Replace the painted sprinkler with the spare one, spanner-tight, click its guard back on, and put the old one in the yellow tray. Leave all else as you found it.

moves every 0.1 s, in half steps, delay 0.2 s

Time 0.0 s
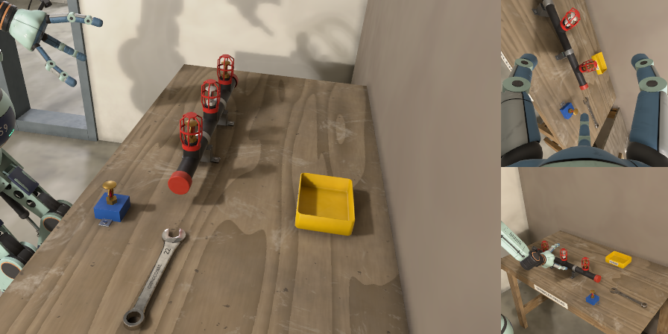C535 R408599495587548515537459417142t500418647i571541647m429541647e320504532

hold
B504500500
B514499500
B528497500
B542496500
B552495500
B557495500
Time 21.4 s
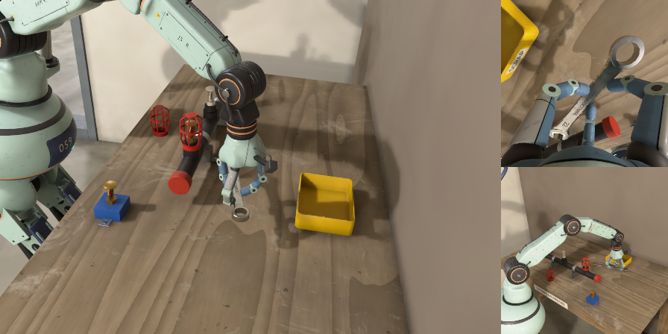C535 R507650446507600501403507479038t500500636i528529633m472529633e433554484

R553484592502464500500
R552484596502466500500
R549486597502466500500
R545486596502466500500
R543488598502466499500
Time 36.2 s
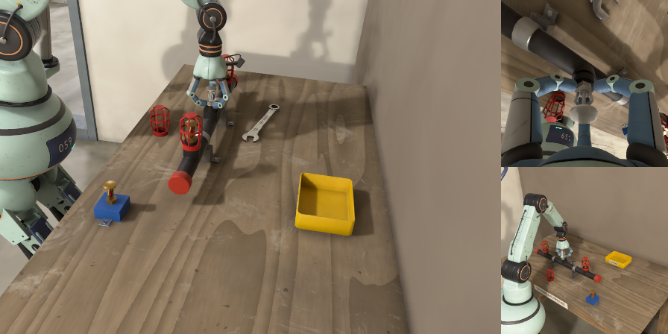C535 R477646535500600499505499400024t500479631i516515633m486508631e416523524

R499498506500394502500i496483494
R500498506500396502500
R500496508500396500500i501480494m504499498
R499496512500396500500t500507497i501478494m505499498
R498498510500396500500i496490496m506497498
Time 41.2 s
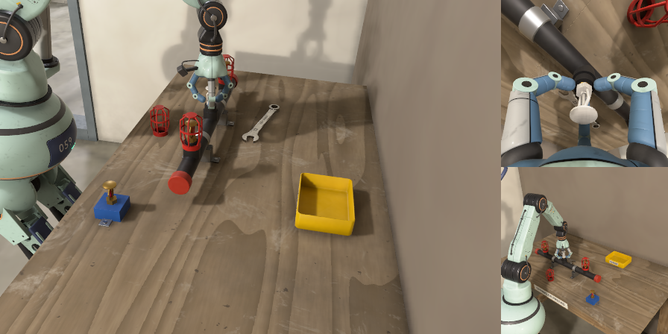C535 R478645535500600499506501600032t500476632i520512633m479512632e416523525

R500500500500610498500
R500500500502610500500
R500500500502608500500
R500500500500608500500
R500500500500608500500
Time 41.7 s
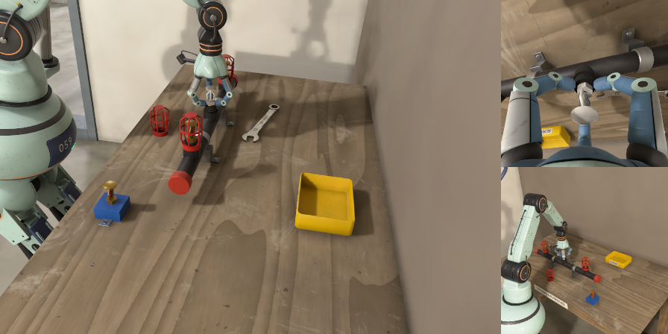C535 R478645535500600500589500545031t500477632i520512633m480512633e416523525

R500500500500610500500
R500500500500610500500
R500500500500610498500
R500500500500610498500
R500500500502610500500
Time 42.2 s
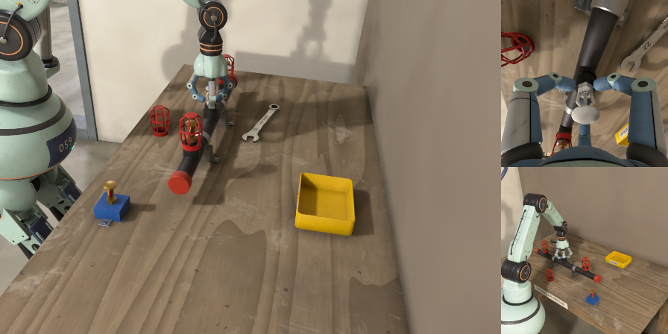C535 R478645535500600499589500455031t500477632i520512633m480512633e416523525

R500500500502608500500
R500500500500610500500
R500500500500608500500
R500500500500602500500
R500500500500568500500
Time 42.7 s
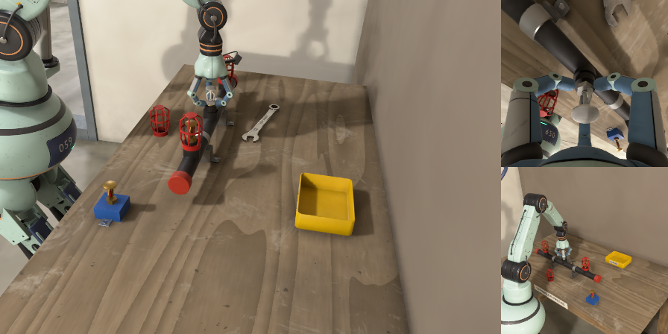C535 R478645535500600500506500400031t500477632i520512633m480512633e416523524

R500500500500526500500
hold
hold
R500500500500496500500t500504501i496497500m504497500
hold
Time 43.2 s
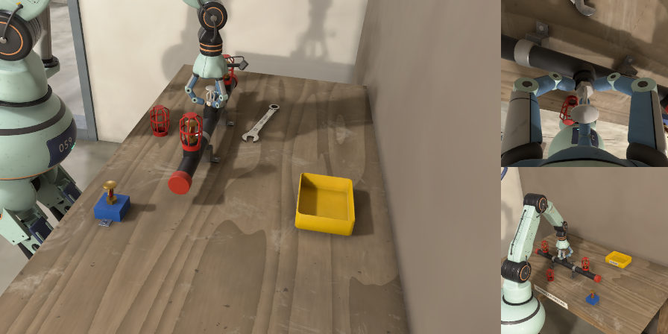C535 R478645535500600500466500406031t500477632i520512633m480512633e416523524

R500500500500494500500t500504500i496497500m504497500
R500500500500492500500t500504500i496498500m505497500
R500500500500492500500t500504500i499500500m505498500
R500500502500484500500t500499500m505498500
R500500500500448500500t500501498i497498498m502499498
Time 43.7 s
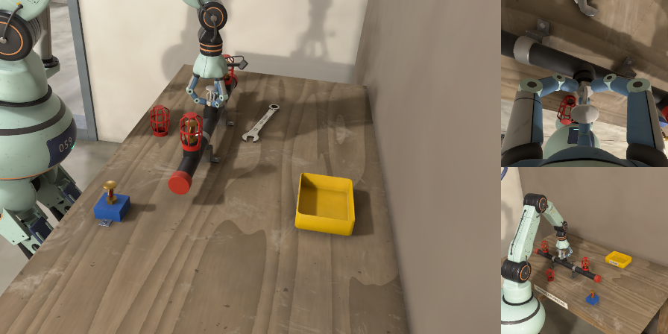C535 R478645535500600500471500404020t500482633i516510633m485508633e416523524

R500500500500410500500t500503497i493495496m505497496
R500500500500394500500t500505497i492494495m506497495
R500500500500392500500t500505497i492494495m507497495
R500500502500390500500t500505497i492493494m508496494
R500498502500390500500t500506497i491493494m509496494
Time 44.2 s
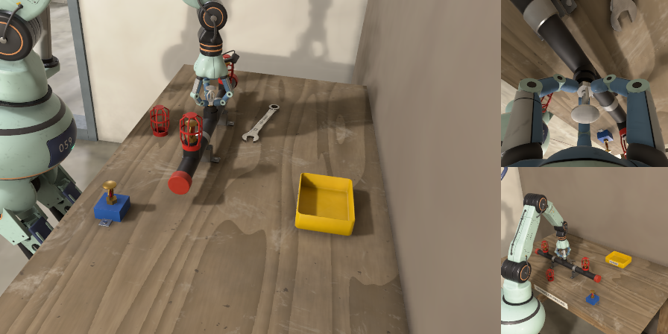C535 R478645535500600500548500412019t500482632i515510633m486507633e416523524

R500498502500390500500t500505497
R500498502500390500500
R500498502500392500500
R498498501498390500500i492492494
R498498501498390500500
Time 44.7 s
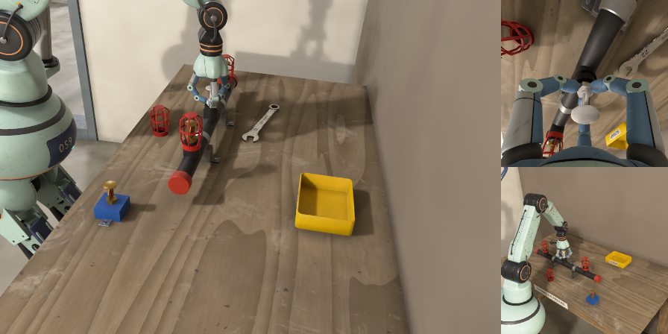C535 R478645535500600500599500486018t500483632i515510632m486508632e416523524

R497498503500392500500
R498498501500392500500
R498498501500392500500
R496498501498392500500
R496498501498390500500
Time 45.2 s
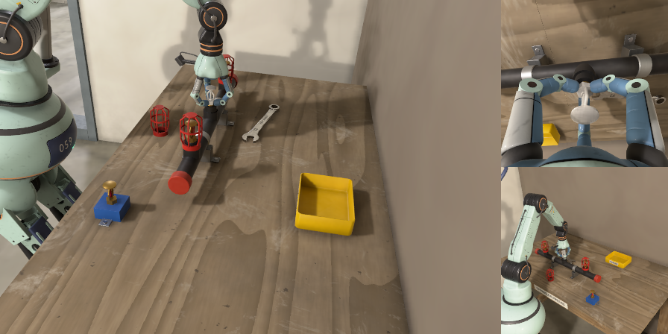C535 R478645535500600500554500584018t500482632i514509632m486507632e416523524

R496498501500392502500
R496498501500392502500
R496498499500390500500
R496498499500390500500
R496498499500390500500
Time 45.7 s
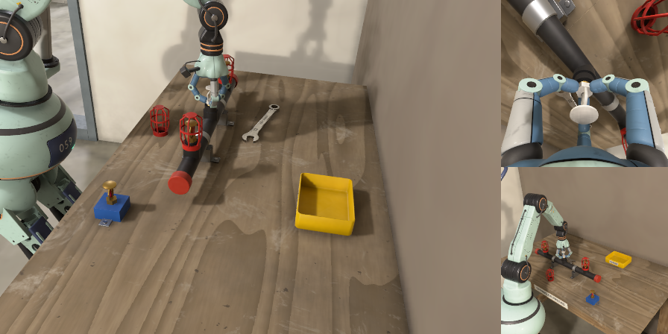C535 R478645535500600500455500589018t500482632i514508632m486507632e416523525

R498498500500390500500
R498498500500392500500
R498498500500400500500
R498498500500436500500
hold
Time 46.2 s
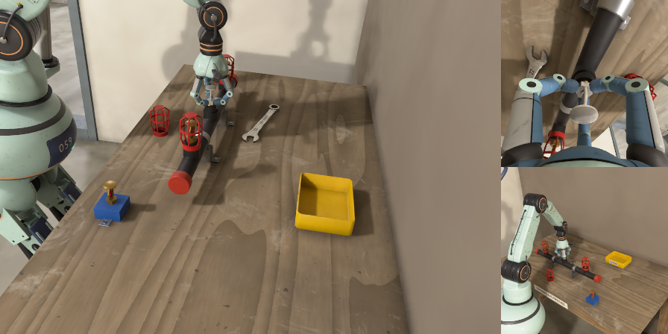C535 R478645536500600500402500518018t500482632i515508632m486507632e416523525

hold
hold
R498498500500510500500t500503499i496497497m505499497
R498498500500526500500t500501500i499500500m501500500
R500498500500558500500t500498500i502501500m498501500
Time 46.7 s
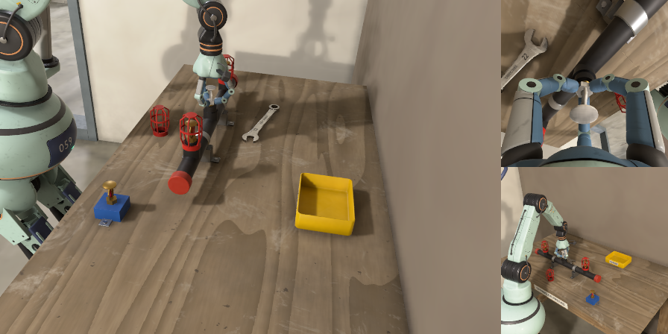C535 R478645536500600500400500502018t500482632i515507632m486507632e416523525

R500500498500592500500t500496500i503503500m496502500
R500500500500606500500t500494500i505504500m493503500
R500500500500608500500t500495500m494503500
R500500500500608500500t500499500i502502500
R500500500500608500500m499501500
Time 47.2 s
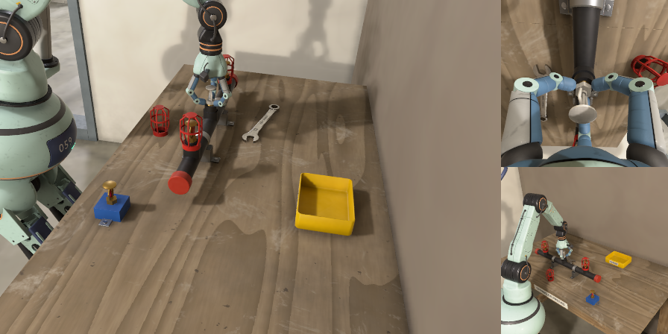C535 R477645535500600500432500574030t500476633i520511633m480511633e416523525

R500500500500608500500
R500500500500610500500
R500500500502610500500
R500500500502610500500
R500500500500610500500
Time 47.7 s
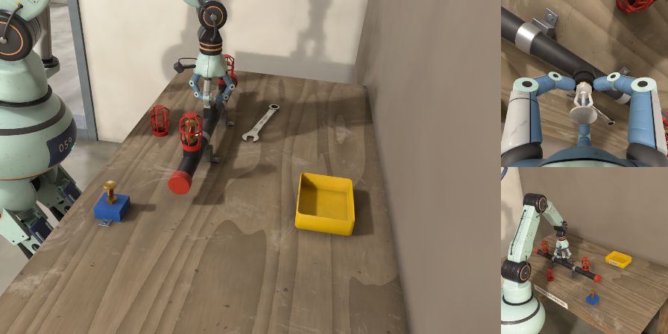C535 R477645535500600499519501598031t500476633i520512633m479512633e416523525

R500500500500608500500
R500500500500608500500
R500500500500610500500
R500500500500608500500
R500500500500610500500
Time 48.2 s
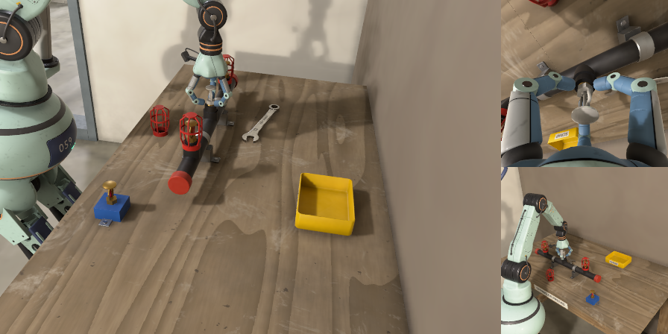C535 R477645535500600500597500524031t500476633i520512633m479512633e416523525

R500500500500608498500
R500500500500608498500
R500500500500608500500
R500500500502610500500
R500500500502608500500
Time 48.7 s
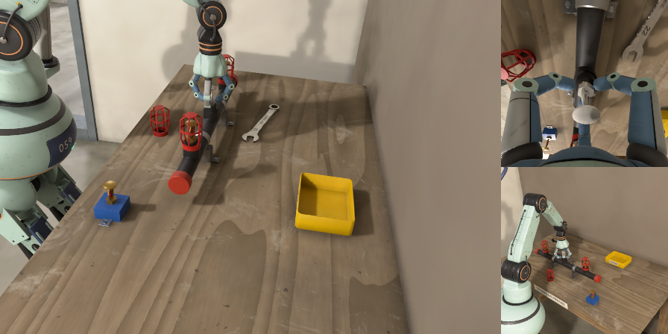C535 R477645535500600499570500428031t500476633i520512633m479512633e416523525

R500500500500608500500
R500500500500610500500
R500500500500608500500
R500500500500608500500
R500500500500602500500
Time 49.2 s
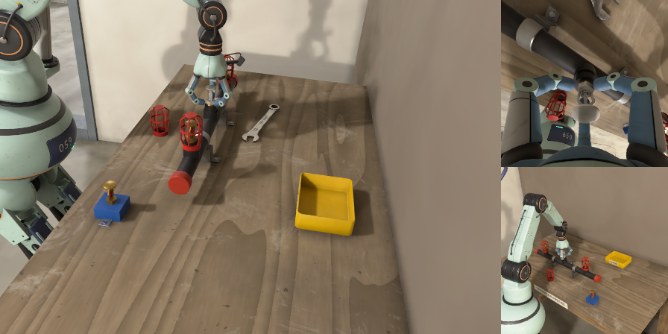C535 R477645535500600500484500401031t500476633i520512633m479512633e416523524

R500500500500562500500
R500500500500522500500
hold
hold
R500500500500496500500t500505500i496498500m505498500
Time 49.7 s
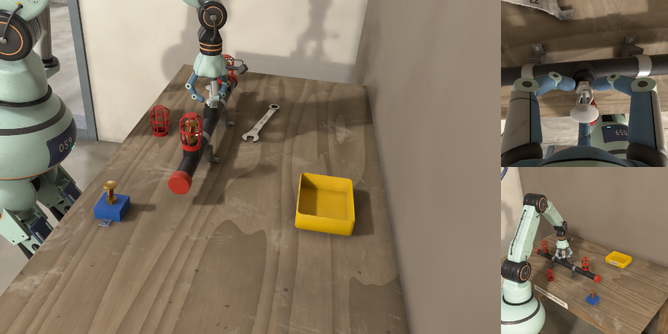C535 R477645535500600500431500427031t500476633i520512633m479512633e416523524

R500500500500494500500
R500500500500494500500t500505500i496498500m505498500
R500500500500494500500t500504500i496497500m504497500
R500500500500492500500t500498500i496497500m504497500
R500500500500482500500i500500499m504497500
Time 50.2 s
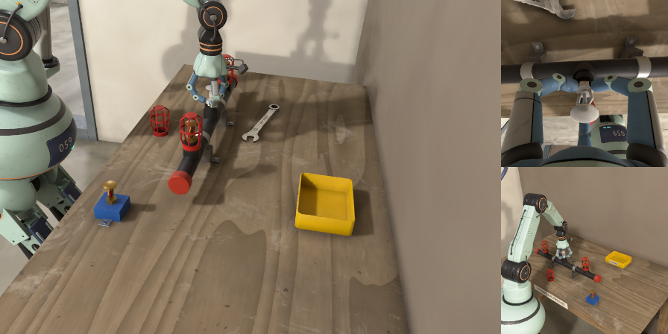C535 R477645535500600500435500424021t500482633i516510633m484509633e416523524

R500500500500448500500t500500499i499499499m501500499
R500500500500410500500t500504498i495497497m504498497
R502500500500394500500t500507497i491495495m507497495
R500500500500392500500t500508496i490493493m509495493
R500500502500390500500
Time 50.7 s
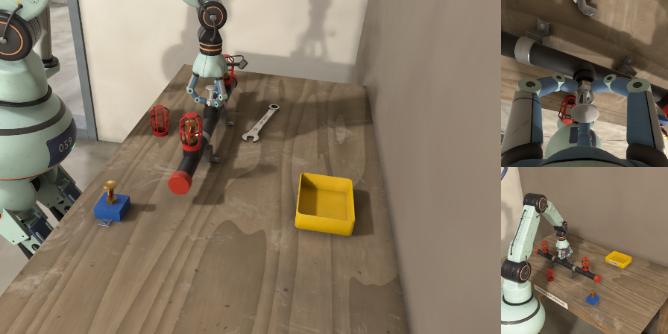C535 R477645535500600500488500401019t500482632i515510633m486507633e416523524

R500500502500392500500t500506497m509495494
R500498502500392500500
R500498502500390500500
R500500502500390500500
R500500502500392500500
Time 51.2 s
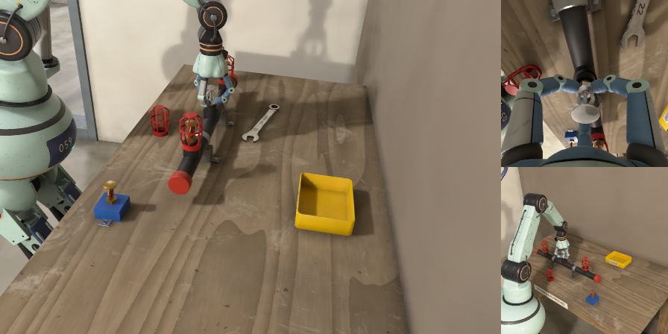C535 R477645535500600500573500432018t500483632i515510633m486508632e416523524

R499500504500390500500
R499500504500390500500
R497498503500392500500
R497498503500390500500
R497500503500390500500
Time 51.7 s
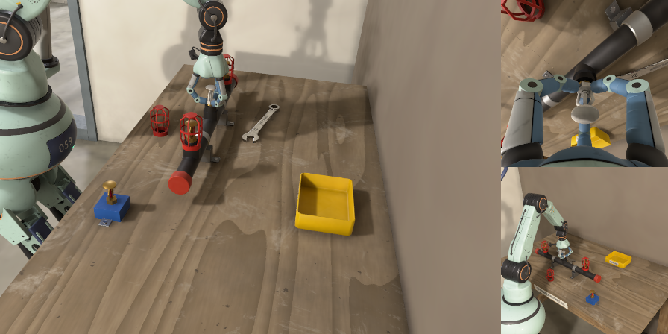C535 R478645535500600500593500537018t500483632i514510633m486508633e416523524

R495500503500390500500
R495500503500392500500
R496500501498392500500
R496500501498390500500
R496500501500390502500
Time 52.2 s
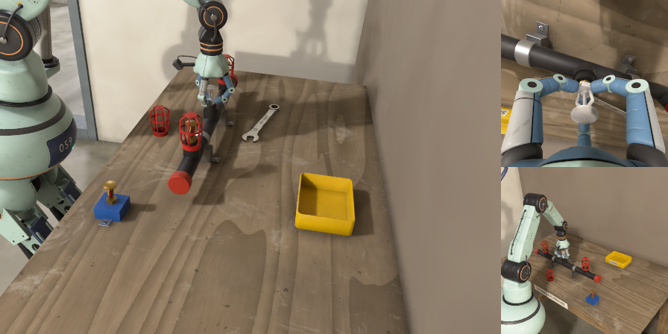C535 R478645535501600500515500599018t500483632i514510632m486508633e416523524

R496500501500390502500
R496500499500390502500
R496500499500390500500
R496498499500392500500
R496498499498390500500
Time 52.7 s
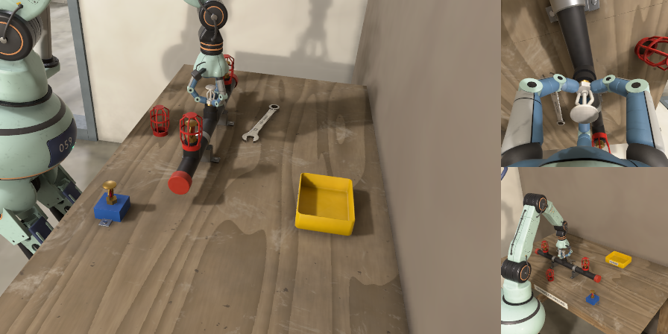C535 R478645536500600500422500563018t500482632i514509632m486507632e416523524

R498500500498398500500
R498500500500436500500
R499500498500478500500i490495494m510496495
hold
hold
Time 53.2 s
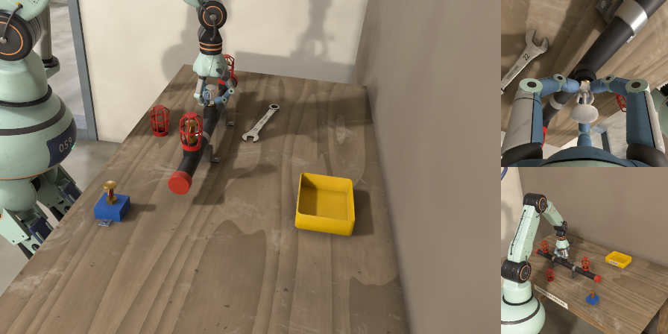C535 R478645536500600500400500498018t500482632i514509633m486507632e415523524

R498500500500510502500t500503498i495497497m505498497
R498500500500526502500t500500499i500499500m501500500
R499500498500558500500t500498500i502501500m498501500
R498500500500588500500t500496500i503503500m496502500
R500500500500602500500t500495500i505504499m493503499
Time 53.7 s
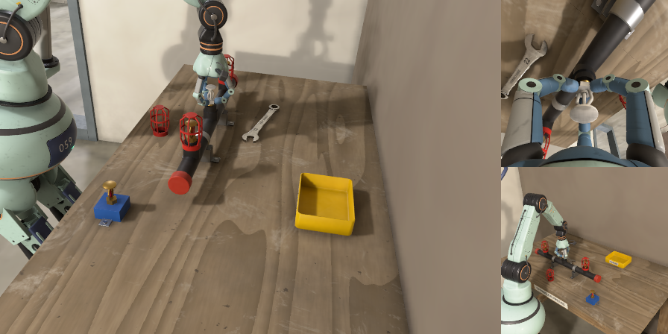C535 R477645535500600500402500521020t500481632i515509633m486509633e416523524

R502500500500604500500t500495500
R500500500500604500500t500497500i503501500m497502500
R500500500500604500500t500500501
R500500500500604500500t500501500
R500500500500604500500
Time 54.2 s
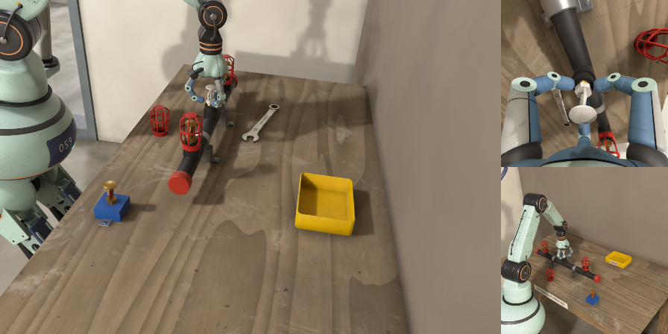C535 R477645535500600500454500589032t500475632i520512632m479511632e416523524

R500500500500604500500t500501500
R500500500500604500500
R500500500500604500500
R500500500500602500500
R500500500500604498500
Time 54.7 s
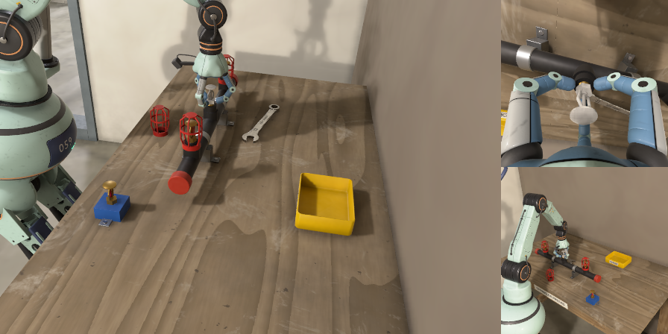C535 R477645535500600499549501587031t500476633i520512632m479512632e416523525

R500500500500604498500
R500500500502604500500
R500500500502604500500
R500500500500604500500
R500500500500604500500
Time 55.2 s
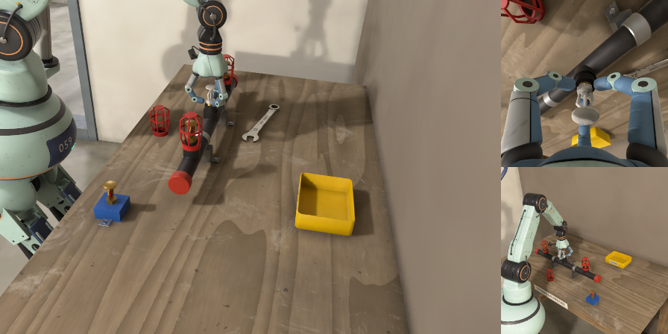C535 R477645535500600500600500498031t500477633i520512632m479512632e415523524

R500500500500604500500
R500500500500604500500
R500500500500604500500
R500500500500604498500
R500500500500604498500
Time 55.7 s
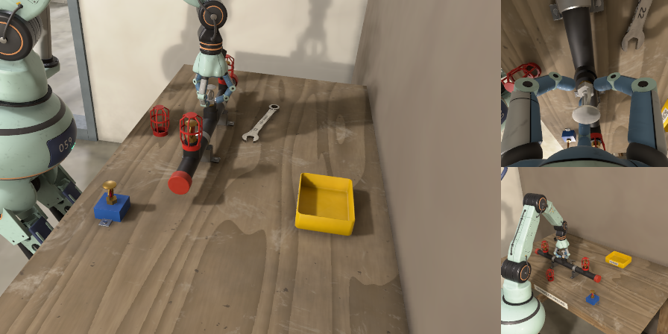C535 R477645535500600499561500421031t500477633i520512632m479512632e416523525

R500500500500602500500
R500500500502604500500
R500500500500596500500
R500500500500558500500
R500500500500522500500
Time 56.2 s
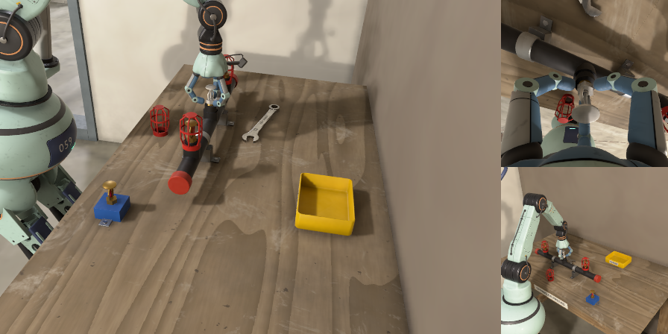C535 R477645535500600500460500408031t500477633i520512632m479512632e415523524

hold
hold
R500500500500496500500t500505500i496498500m504498500
R500500500500494500500
R500500500500494500500i496497500m504498500
